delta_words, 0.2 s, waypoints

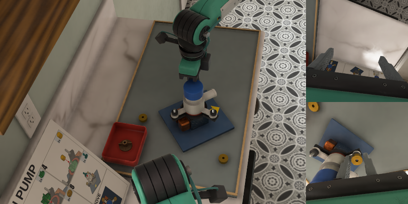R 27 869 744, 1 100 0, 32 0 95, 30. L -46 770 287, 0 100 0, -11 0 -99, 110. Base. Camera 980, -8 78 62, 99 10 0

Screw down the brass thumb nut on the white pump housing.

R right 1 ccw 30 L right 0 tipaway 0 B500500500
